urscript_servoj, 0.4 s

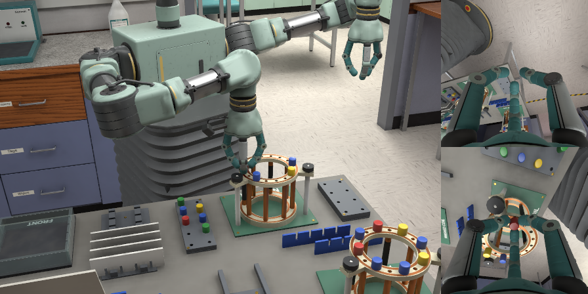R joints 95 18 -83 109 -123 118 87, 423 -22 149, 0 0 -100, -82 58 0, 19, tips 0 -17 145, 14 8 145, -16 9 145. L joints 120 74 -89 111 -134 152 60, 361 418 269, 0 0 -100, 14 99 0, 22, tips 0 19 147, 16 -10 146, -16 -9 147. Torso joints 294. Base. Camera 1258 -588 730, -76 46 -47, 53 85 -3
servoj([1.6565, 0.3132, -1.4534, 1.8983, -2.1499, 2.0678, 1.5148]) # right
rq_move(222) # right
set_thumb([0.000, -0.017, 0.145]) # right
set_index([0.014, 0.008, 0.145]) # right
set_middle([-0.016, 0.009, 0.145]) # right
servoj([2.0947, 1.2953, -1.5505, 1.9450, -2.3348, 2.6507, 1.0522]) # left
rq_move(216) # left
set_thumb([0.000, 0.019, 0.147]) # left
set_index([0.016, -0.010, 0.146]) # left
set_middle([-0.016, -0.009, 0.147]) # left
set_torso([0.294])
set_base([0.000, 0.000, 0.0000])

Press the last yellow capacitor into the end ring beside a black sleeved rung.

servoj([1.6328, 0.4303, -1.3859, 2.0730, -2.1652, 2.1433, 1.6940]) # right
rq_move(212) # right
set_thumb([0.000, -0.020, 0.147]) # right
set_index([0.017, 0.009, 0.146]) # right
set_middle([-0.018, 0.010, 0.146]) # right
servoj([2.0933, 1.2939, -1.5492, 1.9463, -2.3341, 2.6503, 1.0552]) # left
set_index([0.017, -0.010, 0.146]) # left
set_base([0.000, 0.000, -0.0001])
